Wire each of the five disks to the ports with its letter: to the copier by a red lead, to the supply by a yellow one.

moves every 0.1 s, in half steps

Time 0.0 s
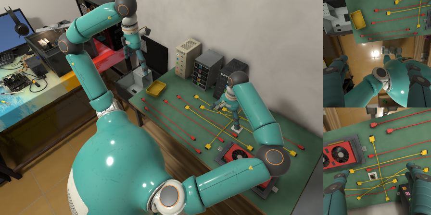C552 R565686372500600499444501583126t500425646i512574647m488574647e573638299 L466626405500600501556501417126t500575645i512426647m488426647e402606413

hold
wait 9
B501501504
B505504514
B511507529
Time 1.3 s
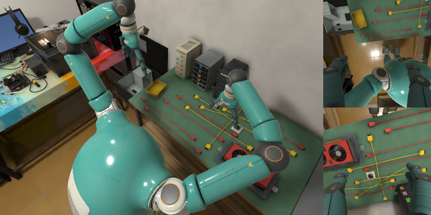C552 R563685377500600500441500581126t500425646i512574647m488574647e574638303 L464626406500600501558501419126t500575645i512426647m488426647e400606413

B516511543
B520515554
B522517562
B524519568
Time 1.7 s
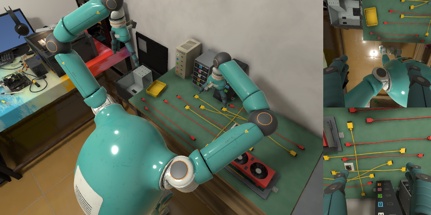C552 R554686407500600499428500569126t500425646i512574647m488574647e577638332 L451626419500600501572501430126t500575645i512426647m488426647e388606414

B525520571
B525520571
B524519568
B522517562
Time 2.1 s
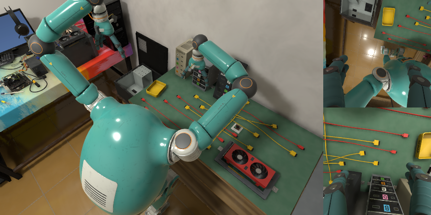C552 R535686441500600499415501552126t500425646i512574647m488574647e574638374 L432627431500600500585501447126t500575645i512426647m488426647e372606413

B519514554
B515511543
B510508530
B505504515
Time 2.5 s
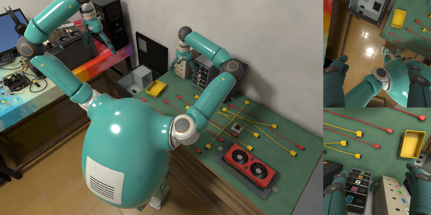C552 R522686458500600499409501542126t500425646i512574647m488574647e567638399 L420627435500600500591501458126t500575645i512426647m488426647e362606409

hold
hold
hold
hold
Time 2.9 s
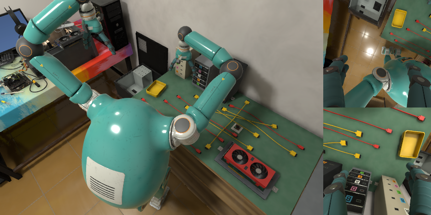C552 R522686458500600499409500542126t500425646i512574647m488574647e567638399 L421626435499600501591501458126t500575645i512426647m488426647e361606409

hold
R511516489503486499500t500508500i500492500m500492500 L494500508
R523534477503470499500t500512500i500488500m500488500 L487500516e499500493
R533552468505454498500t500511500i500489500m500489500 L477500529e497498486
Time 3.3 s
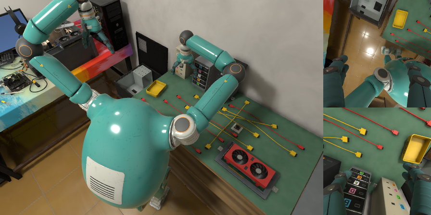C552 R525691455501600501404501527112t500434646i512564647m488564647e570640397 L418627437499600500591501458126t500575645i512426647m488426647e361606409

R540564461507442499500t500509499i500490499m500490499 L468500541e496498488
R547570455509436499500t500507500i500489500m500489500 L459500552e498498490
R549572455508434501500t500506500i500489500m500489500 L455500561e502498496
R550572458508432501500t500506500i500488500m500488500 L451502564e503500503
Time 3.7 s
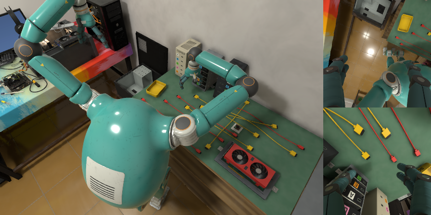C552 R535706445498600508402500478091t500443646i512552647m488552647e583648385 L409626450500600500591500458126t500575645i512426647m488426647e361606407

R554572464508436501500t500507500i500489497m500489497 L451504564e503500508
R556560485506448502500t500507500i500489493m500489493 L457502556e504500510
R553548503504462502500t500508499i500487486m500487486 L463500547e504500510
R534540508502480501500t500508498i500488487m500488487 L473500534e505498509
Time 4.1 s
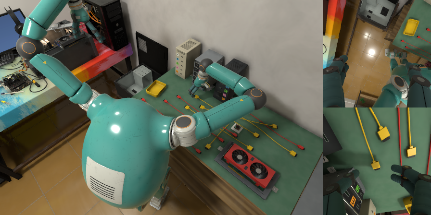C552 R546718442494599510415500447070t500450646i512538640m488538640e590655373 L401627460500600500591500458126t500575645i512426647m488426647e361606409

R514532504t500509494i500489491m500489491 L484500522e505498504
R502518501t500509491i500497496m500497496 L492500510
Rt500511487i500498499m500498499
Rt500511489i500498499m500498499
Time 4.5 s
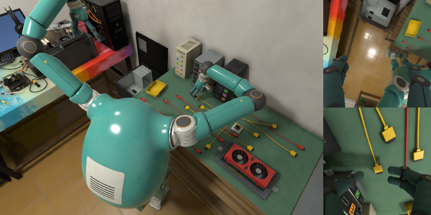C552 R547722443493599510416500445046t500465634i512529631m488529631e590657373 L399627463500600500591500458126t500575645i512426647m488426647e362606410

Rt500509493i500498500m500498500
Rt500505502i500494498m500494498
Rt500494505i500499500m500499500
Rt500499499
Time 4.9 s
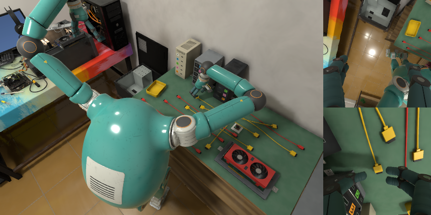C552 R547722443493599510416500445040t500468634i512525630m488525630e590657373 L399627463500600500591500458126t500575645i512426647m488426647e362606410

hold
Rt500503496
hold
Rt500502500
Rt500502500
R493500495
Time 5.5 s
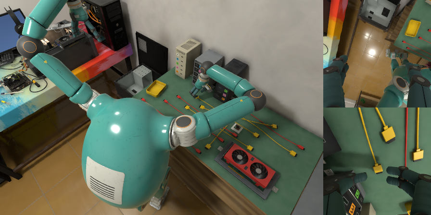C552 R547722442493599510416500445038t500472630i512526630m488526630e590657373 L399627463500600500591500458126t500575645i512426647m488426647e362606410

R485502485
R484512482500496500500
R488528488500494500500
R499534502498494499500
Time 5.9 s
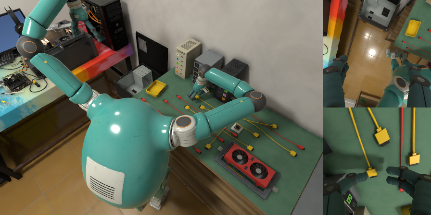C552 R544726440493599510418500443037t500472630i512526630m488526630e590658372 L399627463500600500591500458126t500575645i512426647m488426647e362606410

R513528516500494500500 L502500501
R518522518
R511522509
R505520504
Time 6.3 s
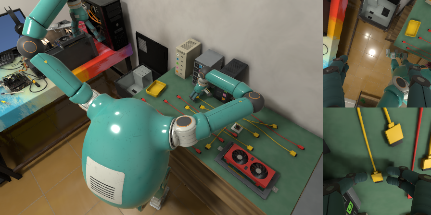C552 R547731442493599510419500441037t500472630i512526630m488526630e590661374 L399627463500600500591500458126t500575645i512426647m488426647e362606410

R499516502
R500510500
hold
R502504501i500501501
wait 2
R500502500i500501502 L500500500
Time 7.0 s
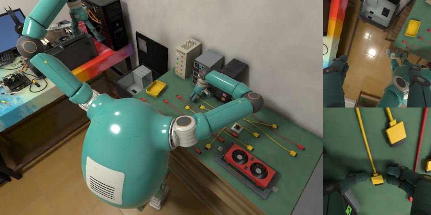C552 R547733443493599510419500441037t500472630i512526629m488526630e590662374 L399627463500600500591500458126t500575645i512426647m488426647e362606410

R499500502
R499502502i500502502
R499504502500500500500i500502502
Rt500504500i500497502m500496500
Rt500512500i500489501m500488500
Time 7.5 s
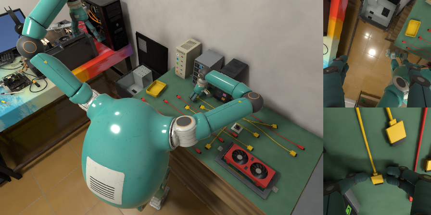C552 R547733443493599510419500441036t500473630i512526630m488526630e590662375 L399627463500600500591500458126t500575645i512426647m488426647e362606410

Ri500489501m500488500
Rt500509500i500488501m500488500
Rt500497499i500501500m500499499
Rt500501496i500501499m500494496
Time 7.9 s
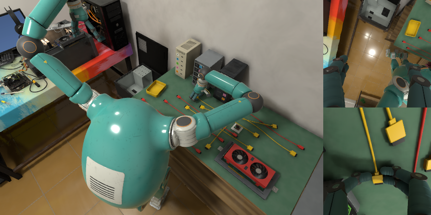C552 R547733443493599510419500441019t500480630i512514630m488519632e590662375 L399627463500600500591500458126t500575645i512426647m488426647e362606410

Rt500507493i500499497m500490493
Rt500509494i500496497
Rt500511496i500493498m500488496
Ri500493498
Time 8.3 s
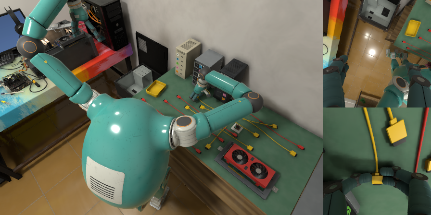C552 R547733443493599510419500441016t500482627i512512627m488517630e590663375 L399627463500600500591500458126t500575645i512426647m488426647e362606410

Ri500494499
Rt500510495i500494498m500486494
Rt500511495
Ri500494497m500486494
R500496500
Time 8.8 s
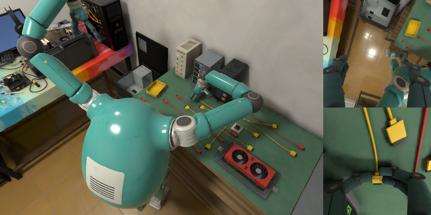C552 R547733443493599510419500441015t500482628i512511628m488517631e590662375 L399627463500600500591500458126t500575645i512426647m488426647e362606410

R500488500
R500472500
R500460496500504500500e501474492
R501454481500522500500
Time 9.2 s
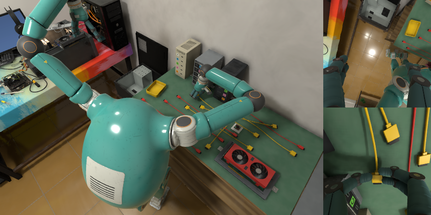C552 R547726442493599510417500444014t500482629i512510628m488517631e590659374 L399627463500600500591500458126t500575645i512426647m488426647e362606410

R506456466500542500500
R514472460500558500500
R523490462500566500500
R527500466501568503500
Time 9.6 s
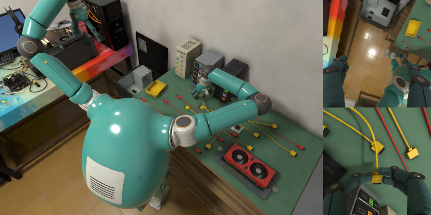C552 R551721434499599513401500486014t500482629i512510628m488517631e592655366 L399627463500600500591500458126t500575645i512426647m488426647e362606410

R532500470501568503500
R534500471500568500500e506488466
R536500472500570500500e502484470
R537502474500570500500t500511495i500493496m500486493
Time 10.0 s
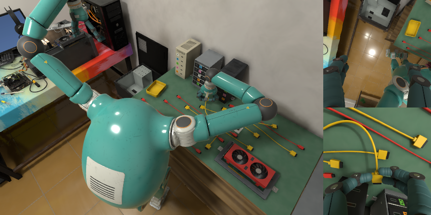C552 R558721427505599512407500538014t500482629i512510628m488517631e593653358 L399627463500600500591500458126t500575645i512426647m488426647e362606410

R539504479500566500500
R542510494500554500500
R542516509500538500500
R535514519500520500500
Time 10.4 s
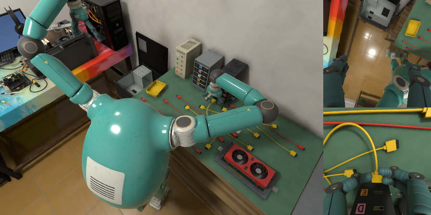C552 R568724427509599510427500568014t500482629i512510628m488516631e594653355 L399627463500600500591500458126t500575645i512426647m488426647e362606410

R526508522
R514502514
hold
R500500500
hold
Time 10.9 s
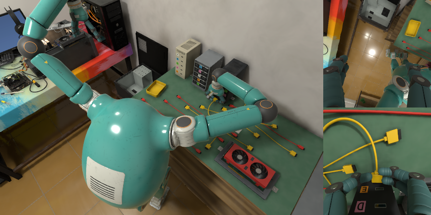C552 R570724429509599510427500569014t500482629i512510628m488516631e594654356 L399627463500600500591500458126t500575645i512426647m488426647e362606410

hold
hold
R497500503497500497500
R495502507496500494500
R500502511498502495500
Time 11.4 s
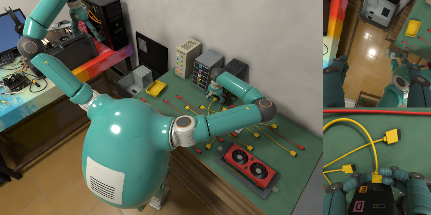C552 R570725430512599508427503569014t500482629i512510628m488516631e594654358 L399627463500600500591500458126t500575645i512426647m488426647e362606410

R505502513498502495500
R509500510
R510500508t500511495i500493495
R509500510
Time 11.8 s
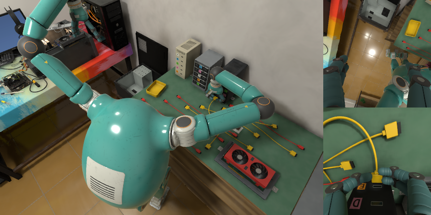C552 R571725432514599507428505569014t500482629i512510628m488516631e593655361 L399627463500600500591500458126t500575645i512426647m488426647e362606410

R507500509
R508500508
R508500506
R508500508
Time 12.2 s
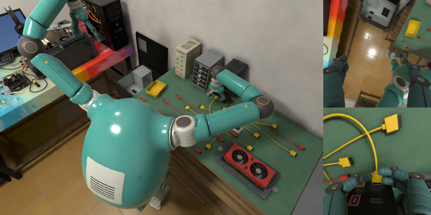C552 R573725434514599507428505569014t500481630i512510628m488516631e593655362 L399627463500600500591500458126t500575645i512426647m488426647e362606410

R508500508
hold
hold
R505500504t500512494i500498501m500484492
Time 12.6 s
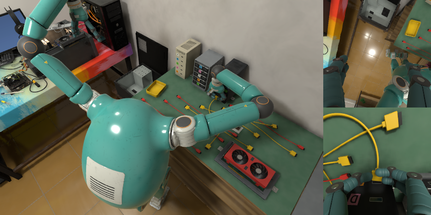C552 R573725435514599507428505569011t500482630i512504624m488517632e593656362 L399627463500600500591500458126t500575645i512426647m488426647e362606410

hold
R505498504
R508496508t500513494i500498501m500482492
R512494512
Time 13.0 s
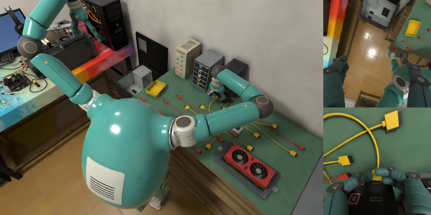C552 R574725435514599507428505569010t500483631i512504626m488517632e593656362 L399627463500600500591500458126t500575645i512426647m488426647e362606410

R512494512
R512496512
R512496514t500511494i500501501m500483492
R515494515t500509495i500502501m500485492
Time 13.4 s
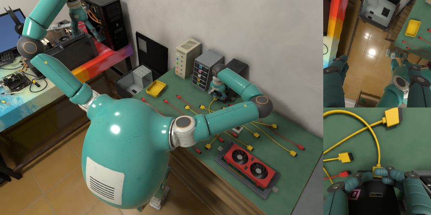C552 R575724436514599506427506569009t500483632i512502626m488517633e593656363 L399626463500600501591500458126t500575645i512426647m488426647e362606410

R515494515t500509493i500503501m500487494
R515494515t500508494i500504502m500488495
R512494512
R506494507
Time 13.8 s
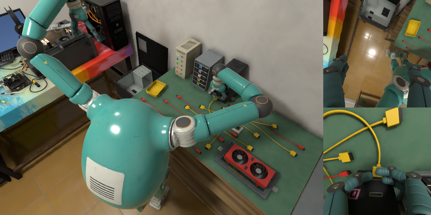C552 R575724436514599506427506568011t500483632i512506628m488517633e593656363 L399626463500600501591500458126t500575645i512426647m488426647e362606410

R502494501t500509494i500499500m500487494
R497494497
hold
R498498499t500509494m500486493
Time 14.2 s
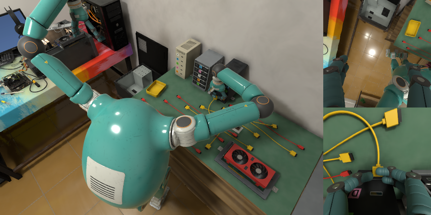C552 R574723436514599507428505569010t500484631i512505628m488517634e593655362 L399627463500600500591500458126t500575645i512426647m488426647e362606410

Rt500509494i500499499m500485492
Rt500510494
Rt500509495
hold
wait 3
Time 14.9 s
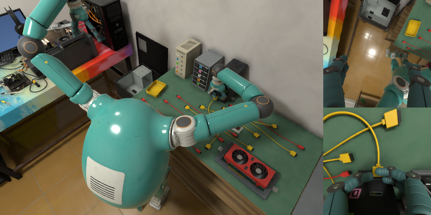C552 R574723436514599507428505569010t500484630i512504627m488517634e593655362 L399627463500600500591500458126t500575645i512426647m488426647e362606410

R494500493
R488500486
R482502482501496503500
R478504480500492504500m500484491
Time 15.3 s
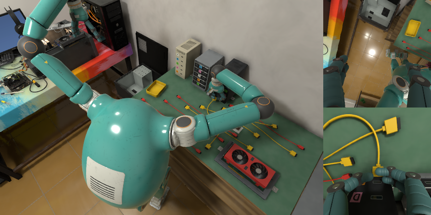C552 R572723433513599508427504568010t500484630i512504627m488517634e593655360 L399627463500600500591500458126t500575645i512426647m488426647e362606410

R477508482501482509500e504496480
R479514487501474513500e504492476
R484516491502472516500e503496477
R490516494500474515500e504510486
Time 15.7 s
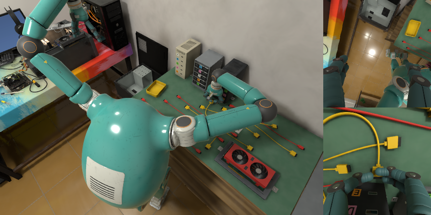C552 R567726430503599510416497555010t500484630i512504627m488517634e594654356 L399627463500600500591500458126t500575645i512426647m488426647e362606410

R496512500502478512500e502506490
R498518504501482509500
R499518502
R499510502t500506497m500487493
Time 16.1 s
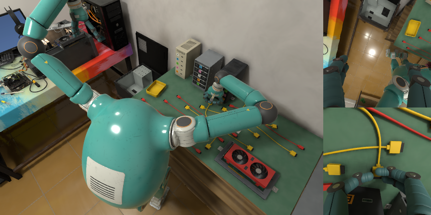C552 R566729430495599510411491544010t500484630i512504627m488517634e594656355 L399627463500600500591500458126t500575645i512426647m488426647e362606410

R500508500t500502499m500495498
Rt500499500i500501500m500501500
Rt500498500i500502500m500503500
Rt500496500i500504500m500504500
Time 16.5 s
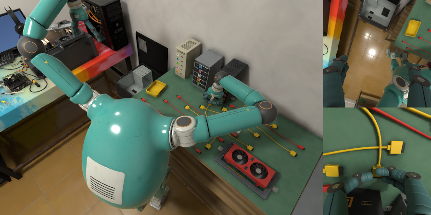C552 R566730430495599510411491544011t500483630i512505627m488518634e594656356 L399627463500600500591500458126t500575645i512426647m488426647e362606410

Rt500493500i500511501m500506499
Rt500490500i500517502m500508497
Rt500493500i500515503m500505498
Rt500497499i500511502m500503498
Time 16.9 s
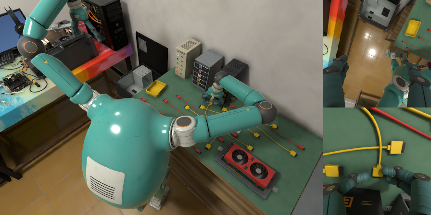C552 R566730430495599510411491544031t500474630i512519629m488525632e594656356 L399627463500600500591500458126t500575645i512426647m488426647e362606410

Rm500500499
hold
hold
R500498500
R500490500
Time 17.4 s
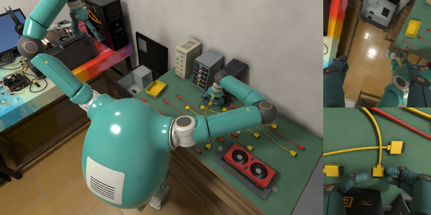C552 R566730430495599510411491544034t500474629i512525630m488525631e594656356 L399627463500600500591500458126t500575645i512426647m488426647e362606410

R499482497501502498500
R493478491500512489500
R488480488500522480500
R490488492500518485500
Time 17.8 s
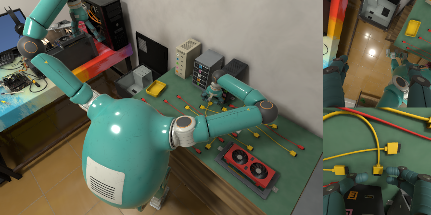C552 R565726429504599510414498552034t500474629i512525630m488525631e594654356 L399627463500600500591500458126t500575645i512426647m488426647e362606410

R497496497
hold
hold
R499512502493502506500
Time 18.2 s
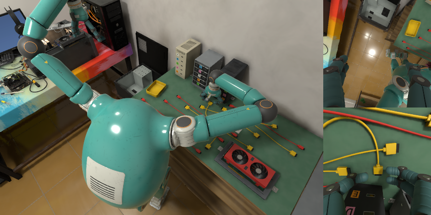C552 R565725428506599510416500554034t500474629i512525630m488525631e594654356 L399627463500600500591500458126t500575645i512426647m488426647e362606410

R497524503487506510500
R499530502488506508500
R500530500
R500522500
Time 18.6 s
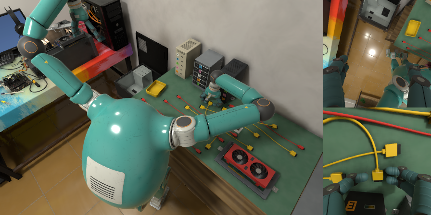C552 R564731428501600503418500557034t500474629i512525630m488525631e594657360 L399627463500600500591500458126t500575645i512426647m488426647e362606410

R500512500500500500500
hold
R500502500
Rt500506500i500496500m500495499
